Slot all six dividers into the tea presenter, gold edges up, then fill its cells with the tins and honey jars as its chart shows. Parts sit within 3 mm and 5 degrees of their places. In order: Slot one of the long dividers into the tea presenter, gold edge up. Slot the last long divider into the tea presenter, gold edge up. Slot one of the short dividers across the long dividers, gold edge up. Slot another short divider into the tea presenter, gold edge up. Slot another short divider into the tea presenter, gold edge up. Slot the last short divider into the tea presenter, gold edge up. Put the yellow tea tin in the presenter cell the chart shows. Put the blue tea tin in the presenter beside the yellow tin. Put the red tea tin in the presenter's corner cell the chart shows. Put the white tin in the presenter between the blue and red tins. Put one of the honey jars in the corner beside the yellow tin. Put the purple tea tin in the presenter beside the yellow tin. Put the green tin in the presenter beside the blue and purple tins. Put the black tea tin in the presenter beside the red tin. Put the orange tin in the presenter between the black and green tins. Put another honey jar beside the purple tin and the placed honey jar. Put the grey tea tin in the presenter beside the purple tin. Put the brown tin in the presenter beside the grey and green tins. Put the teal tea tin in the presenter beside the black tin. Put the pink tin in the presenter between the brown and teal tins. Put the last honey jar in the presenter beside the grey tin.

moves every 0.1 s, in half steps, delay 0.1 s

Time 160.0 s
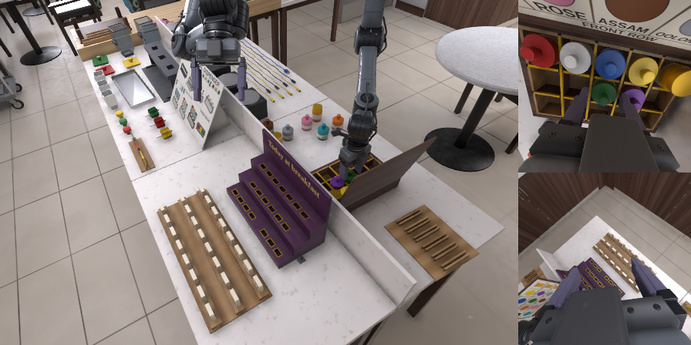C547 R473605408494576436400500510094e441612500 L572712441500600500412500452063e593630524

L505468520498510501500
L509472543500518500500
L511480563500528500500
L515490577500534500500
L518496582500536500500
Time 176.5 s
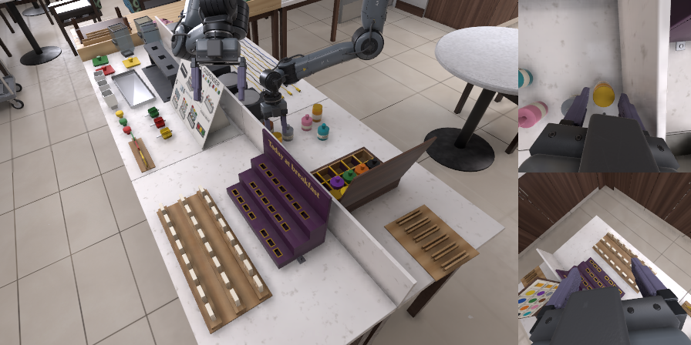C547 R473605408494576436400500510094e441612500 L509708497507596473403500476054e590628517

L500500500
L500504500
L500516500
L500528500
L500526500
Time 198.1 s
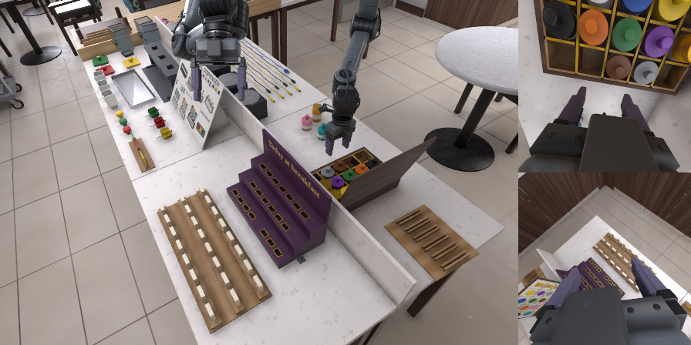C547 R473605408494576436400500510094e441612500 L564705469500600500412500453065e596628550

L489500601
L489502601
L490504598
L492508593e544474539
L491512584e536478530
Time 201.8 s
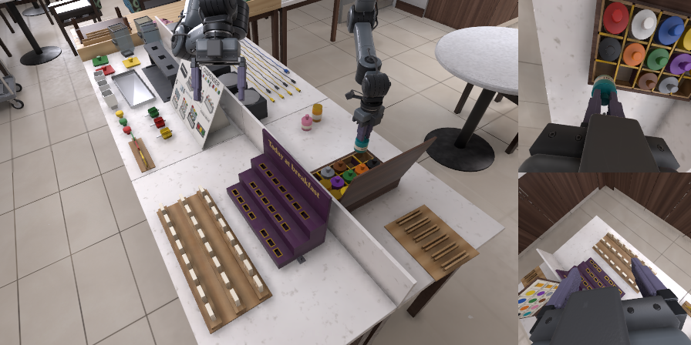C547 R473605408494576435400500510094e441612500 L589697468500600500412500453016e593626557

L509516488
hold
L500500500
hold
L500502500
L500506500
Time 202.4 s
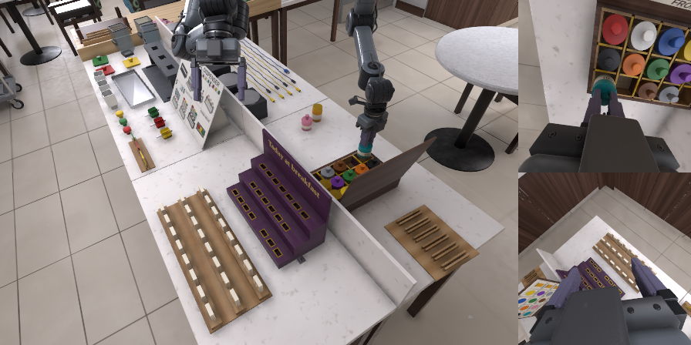C547 R473605408494576436400500510094e441612500 L590700466500600500412500453016e592627555

L500514500
L500528500
L500538500
L500540500
L500538500
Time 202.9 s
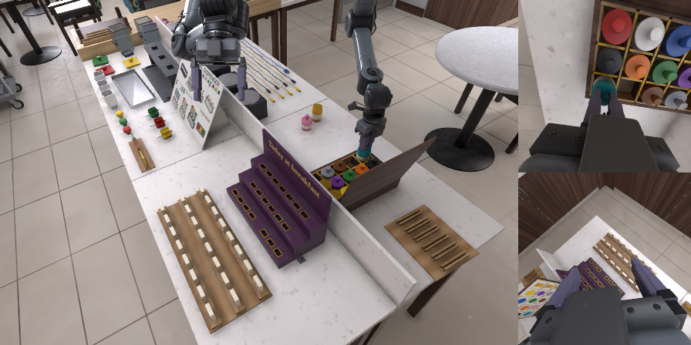C547 R473605408494576436400500510094e441612500 L590708466500600500412500453016e590627553

L500530500
L500520500
hold
L500502500
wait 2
L500500500500500500540
L500500500500500500540
L500500500500500500540
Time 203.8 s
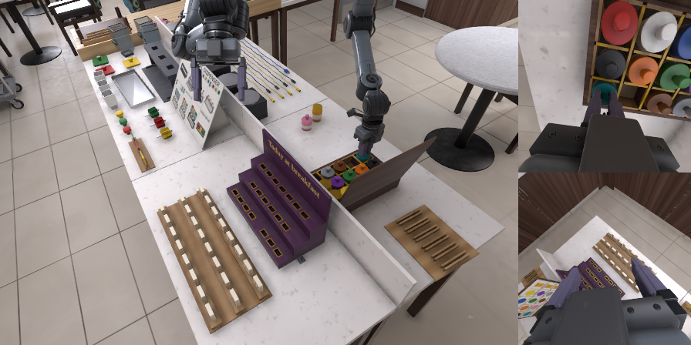C547 R473605408494576436400500510094e441612500 L590712466500600500412500453016e589627552

L500500500500500500540
L500498500500500500540
L498494501
L492482510
L484470523
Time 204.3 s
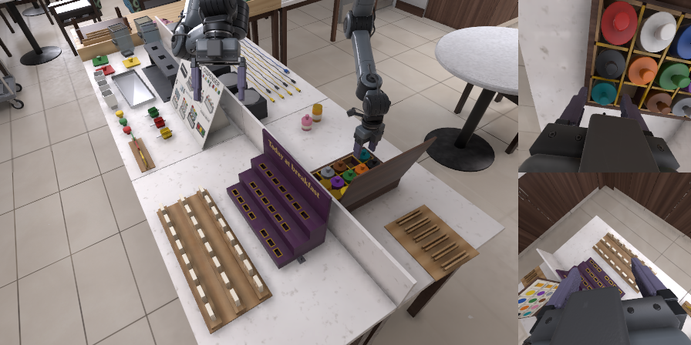C547 R473605408494576436400500510094e441612500 L590712466500600500412500453066e590627552

L465472548
L450480569
L440488584
L438494587
L436498588
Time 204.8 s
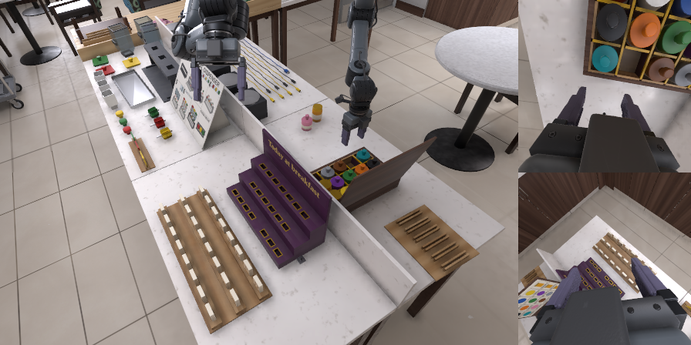C547 R473605408494576436400500510094e441612500 L577705483500600500412500453066e598622568

L434500589
L434500589
L435500587
L436502588
L434504589
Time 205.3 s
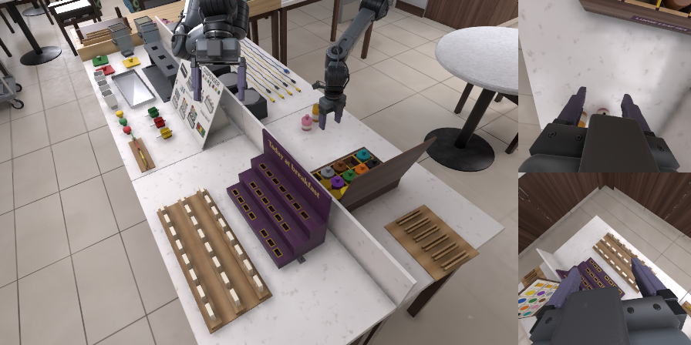C547 R473605408494576436400500510094e441612500 L559705508500600500412500453066e611618572

L438506585
L443510577
L457514557e485502502
L471516538e486502504
L488510516
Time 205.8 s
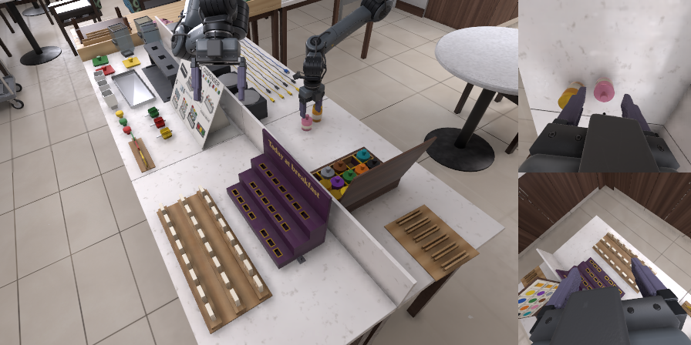C547 R473605408494576436400500510094e441612500 L545708527500600500412500453066e609618571

hold
L500500500
hold
L500502500500500500460
L500520500500500500460
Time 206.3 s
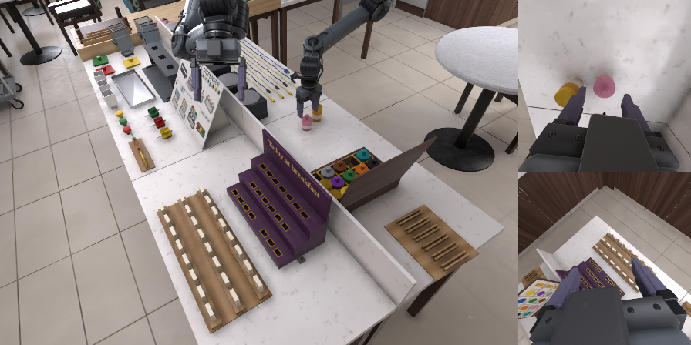C547 R473605408494576436400500510094e441612500 L544709529500600500412500453066e608618572

L500536500500500500460
L498530501
L500516500
L500506500500500500460
L500502500500500500462
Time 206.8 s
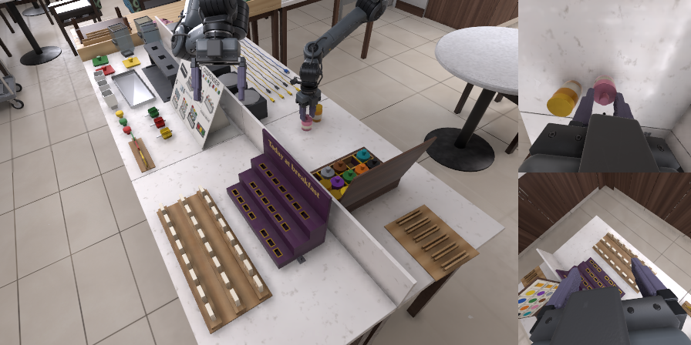C547 R473605408494576436400500510094e441612500 L544715529500600500412500453026e605618573

L500500500
hold
hold
hold
L500496500
L500492500
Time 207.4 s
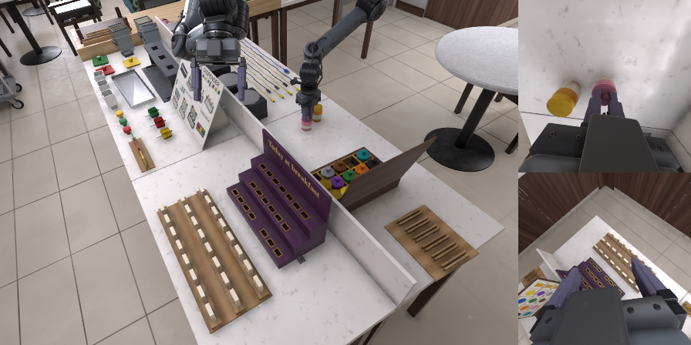C547 R473605408494576436400500510094e441612500 L544715529500600500412500453016e605618573

L501478495
L507462484
L518446467
L525436448
L532438432
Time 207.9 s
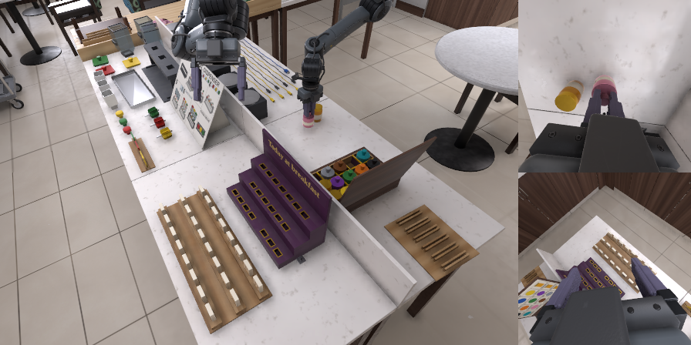C547 R473605408494576436400500510094e441612500 L546707525500600500412500453016e610619571

L536446423
L540464414
L543482408
L545494407
L547500406
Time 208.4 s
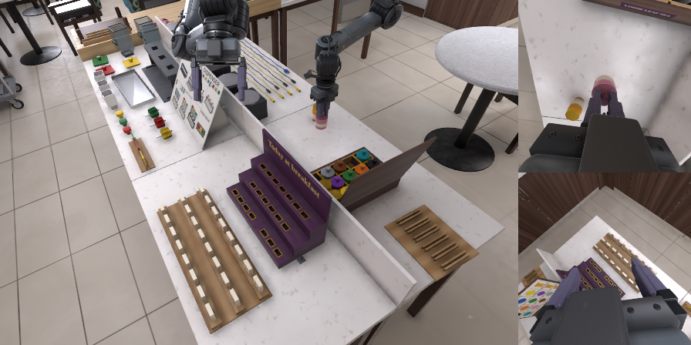C547 R473605408494576436400500510094e441612500 L556695504500600500412500453016e615621561

L546502404
L546500404
L546500404
L545500407
L540504414
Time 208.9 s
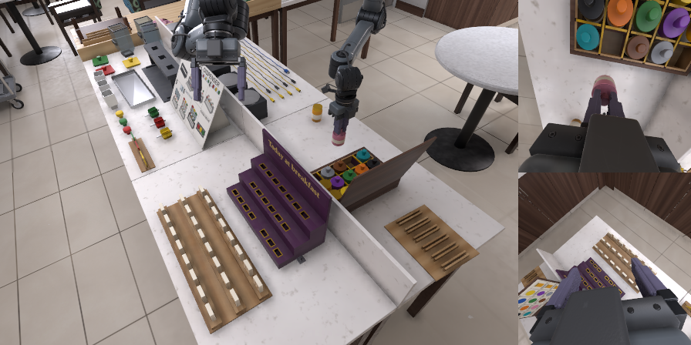C547 R473605408494576436400500510094e441612500 L570695475500600500412500453016e599627554

L536510426
L526520450
L515524470
L506516487
hold
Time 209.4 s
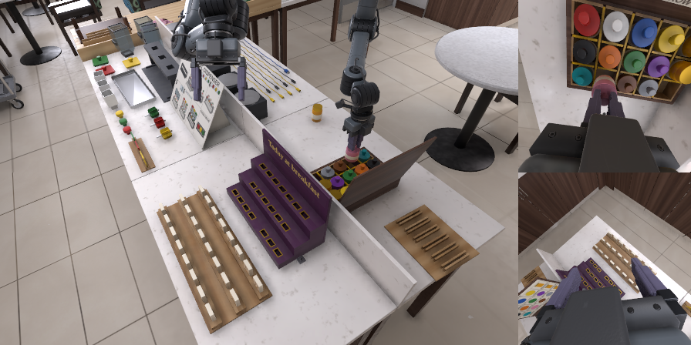C547 R473605408494576436400500510094e441612500 L578699460500600500412500453016e591629546

L500500500
hold
hold
hold
L502506499
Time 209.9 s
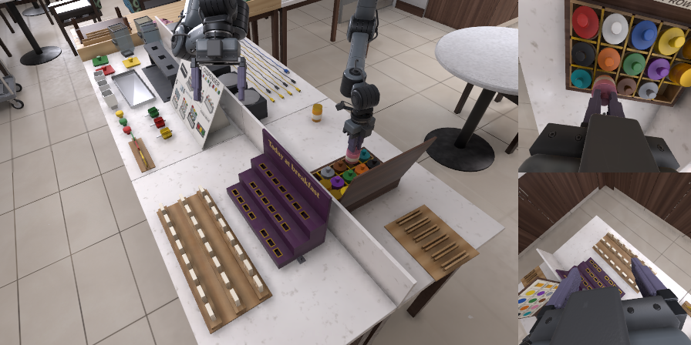C547 R473605408494576436400500510094e441612500 L578700460500600500412500453016e591629546

L502516499
L502528499
L500536500
L498540501
L500540500
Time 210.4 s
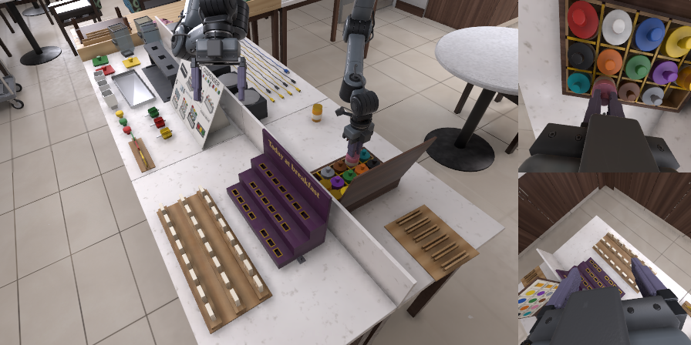C547 R473605408494576436400500510094e441612500 L578706460500600500412500453016e587629545

L502530499
L499518498
L499508498
L500504500
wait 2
Le510500501
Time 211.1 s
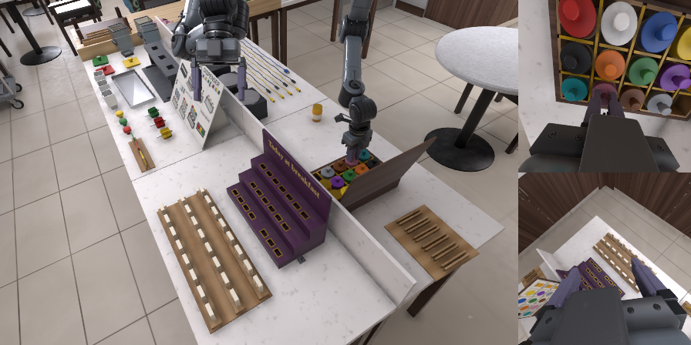C547 R473605408494576436400500510094e441612500 L578712460500600500412500453016e583629544

Le528502504
L500502500e540502505
Le540502502
Le538500498
Le539500496
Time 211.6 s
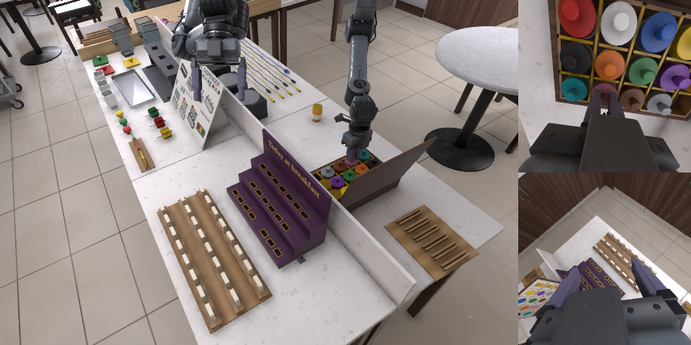C547 R473605408494576436400500510094e441612500 L578712460500600500412500453016e590629545

Le539500491
Le539500487
Le538500482
Le539498480
Le539498475
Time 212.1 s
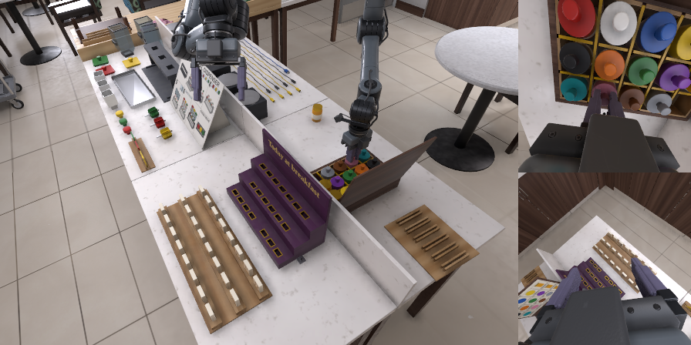C547 R473605408494576436400500510094e441612500 L578712460500600500412500453016e600629542

Le540496470
Le543494466
Le544492460
Le545490458
Le545488455
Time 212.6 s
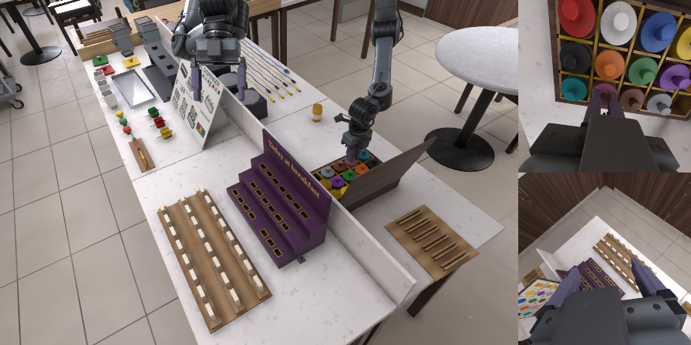C547 R473605408494576436400500510094e441612500 L578712460500600500412500453016e611628534

Le532490467
hold
L501502502
hold
hold
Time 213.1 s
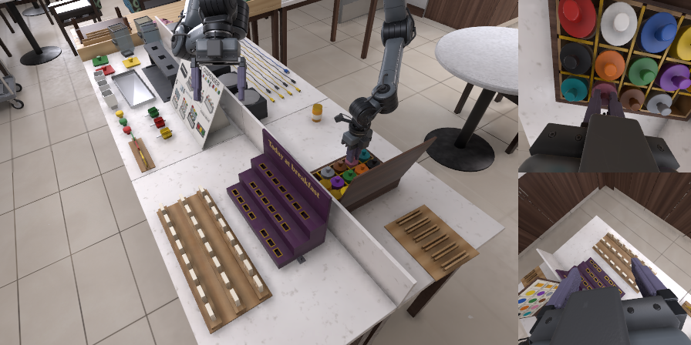C547 R473605408494576436400500510094e441612500 L578712460500600500412500453016e618626528

L501500502500500500540
L501500502500500500540
L500500500500500500540
L500500500500500500540
L499498498500500500533
L498492501
